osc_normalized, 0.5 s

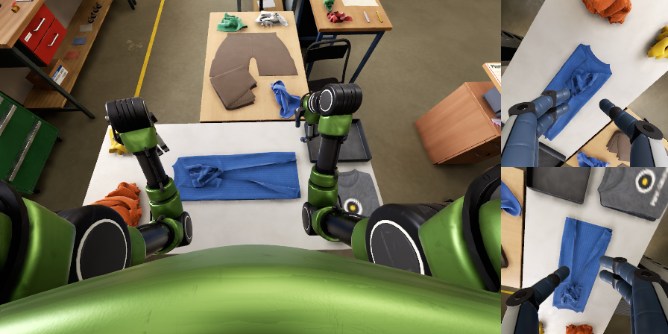R 486 -197 398, -1 1 -100, -94 -35 0, 42, tips 0 -30 145, 12 29 147, -12 29 146. L 445 313 396, -1 0 -100, 82 57 -1, 42, tips 0 30 145, 12 -29 147, -12 -29 146. Base. Head -1 66. Camera 93 -1 980, 40 -1 -92, -2 -100 0

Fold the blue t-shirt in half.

[-0.002, -0.005, 0.000, 0.005, 0.000, 0.000, 0.32, 0.000, 0.000, 0.000, 0.000, 0.000, 0.000, 0.000, 0.000, 0.000, -0.002, -0.005, 0.002, 0.005, 0.000, 0.000, 0.33, 0.000, 0.000, 0.000, 0.000, 0.000, 0.000, 0.000, 0.000, 0.000, -0.061, 0.442, -0.088, 0.000, 0.000]
